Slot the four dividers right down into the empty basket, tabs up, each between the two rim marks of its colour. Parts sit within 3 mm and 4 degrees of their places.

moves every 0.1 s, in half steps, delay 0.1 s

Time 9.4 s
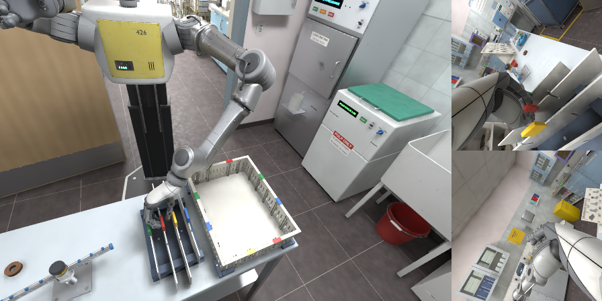C543 R421523361581486443443509418104t509490633i525612635m507613635r489613631e315521393 L464668341513595470591500541015t516465634i525434635m506434635r489433631e529567414

hold
hold
Lt502488499i499511497m500507500r500506500
hold
Li499511497m500506500
Lt502489498i498511497m500504500
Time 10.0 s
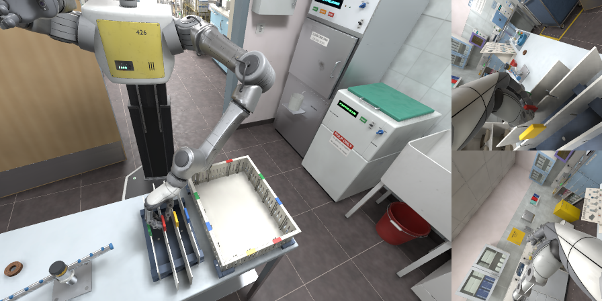C543 R421523361581486443443509418104t509490633i525612635m507613635r489613631e315521393 L464669341513594470591500541005t517460634i525439634m506439636r489437632e529568414

Lt503483496i498512496m500506499
Lt504478493i497513495m500507498
Lt505473489i497515493m500508496
R500498503 Lt506472488m499508495
Lt506472487
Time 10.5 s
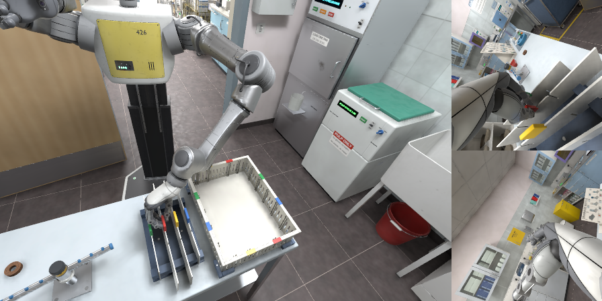C543 R421523362581486443443509418104t509490633i525612635m507613635r489613631e315521393 L464669341513594470591500541002t517458635i524440635m507440637r489439631e529568415

hold
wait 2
L500482503
L500460503
L500432500
L499414502
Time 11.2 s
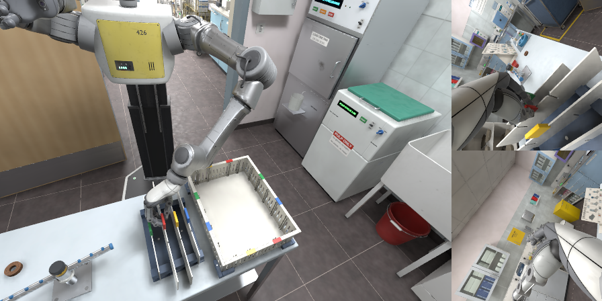C543 R421523361581486443443509418104t509490633i525612635m507613635r489613631e315521393 L464664341513595470591500541002t517458635i524440635m506439636r489439631e529565415

L500396503
L503392505
L524398512
L548414524
L574446536
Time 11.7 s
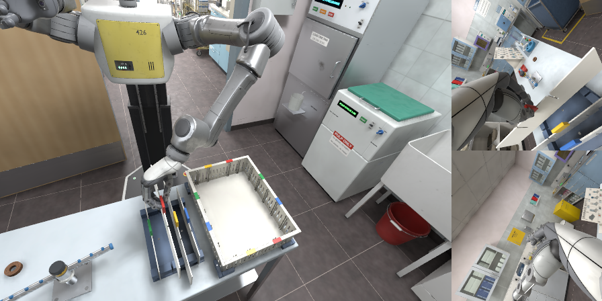C543 R421523361581486443443509418104t509490633i525612635m507613635r489613631e316521393 L467639342513594470591500541002t517458635i524440635m506439636r489439632e529542418

L593476544
L604496548
L605500546e557506563
L601502548501500498500e554510563
L601502548
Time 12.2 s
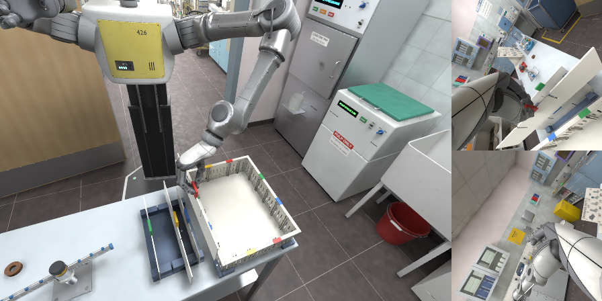C543 R422523362581486443443509418104t509490633i525612635m507613635r489613631e315521393 L491635353513594469591501541002t517458634i524439635m506439636r489439632e543535435

L601500548
L601500548
L601500548
L599500547
L598500545e531522563
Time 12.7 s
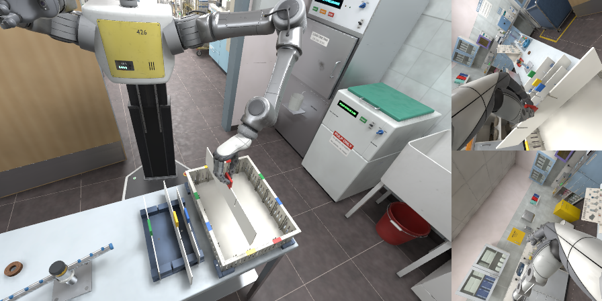C543 R422523362581486443443509418104t509490633i525612635m507613635r489613631e315521393 L517635365513594470591500541002t517458634i524439635m506439636r489439632e555537454

L595502546e531534563
L586510541e526536553
L568520534e517532533
L540528521
L516528508
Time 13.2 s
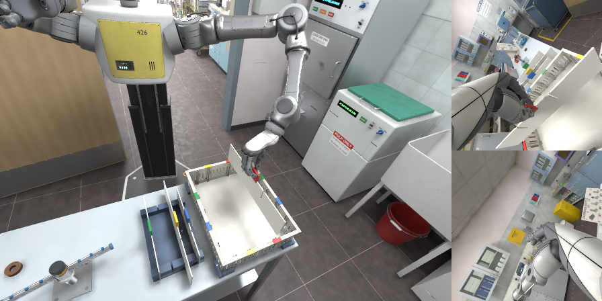C543 R422523362581487443443509418104t509490633i525612635m507613635r489613631e315521393 L539639375513594470591500541002t517458634i524439635m506439636r489439632e562544469

L500518503
hold
L497498503
hold
hold
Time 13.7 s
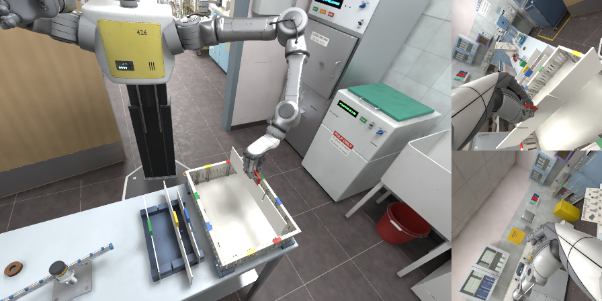C543 R422523361581486443443509418104t509490633i525612635m507613635r489613631e315521393 L540642375514594470591500541002t517458634i524439635m506439636r489439632e563547470

hold
hold
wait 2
L495500503500502500500
L493504505501502498500
L493508505501502498500
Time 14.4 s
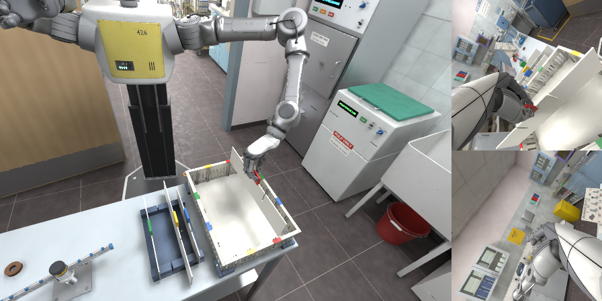C543 R422523362581486443443509418104t509490633i525612635m507613635r489613631e315521393 L540643375513595470592500540002t517458634i524439635m506439636r489439632e563547470

L495508503501502498500
L496512502
L497516503
L497518503
L497518503
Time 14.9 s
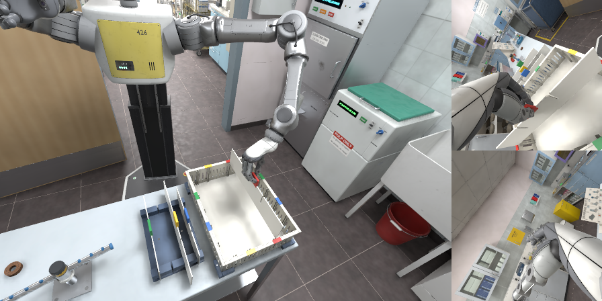C543 R422523362581487443443509418104t509490633i525612635m507613635r489613631e315521393 L539647375514595471592499539002t517458634i524439635m506439636r489439632e563548468

L496518502
L496520502
L499528502
L499536502
L499548502
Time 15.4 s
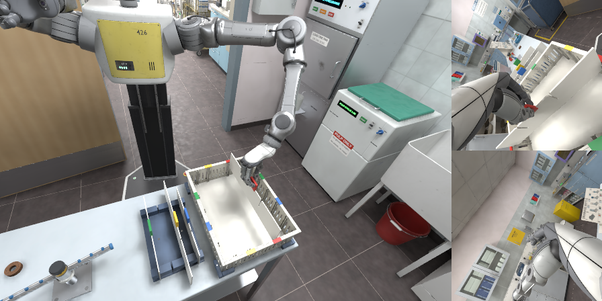C543 R422523362581486443443509418104t509490633i525612635m507613635r489613631e315521393 L539653376514595471592499539002t517458634i524439635m506439636r489439632e563553467

L497558503
L496556502
L497544500
L499530502
L497518503
